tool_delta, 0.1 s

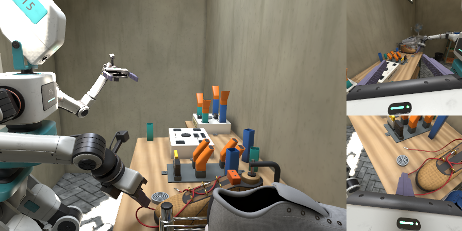R -76 388 632, 37 77 53, 82 0 -58, 0. L -257 108 1340, 49 15 -86, -86 -7 -50, 128. Base. Camera 431, 0 22 98, 100 -1 0

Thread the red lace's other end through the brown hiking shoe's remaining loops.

R531497461497501503501 L500500500 B500500500
